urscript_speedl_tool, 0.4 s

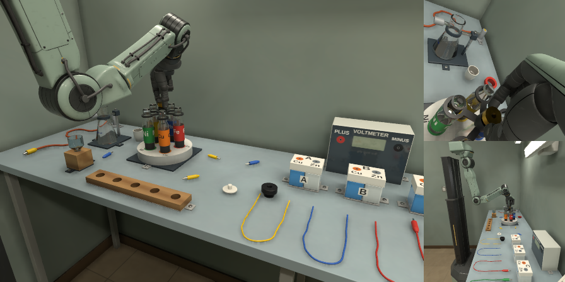R -175 226 942, -1 100 -1, -42 0 91, 9, tips 14 36 148, 23 77 150, 8 52 82, -13 49 73. Base. Camera 427, 0 37 93, 100 1 0

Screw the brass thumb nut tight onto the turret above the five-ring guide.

speedl(in_tool([-0.001, -0.001, 0.000, 0.00, -0.01, 1.43]), a=5)
rq_move(255)
set_thumb([0.007, 0.002, -0.001])
set_index([0.000, 0.000, 0.000])
set_middle([0.000, 0.000, -0.008])
set_ring([0.000, 0.003, -0.008])
set_base([0.000, 0.000, 0.000])
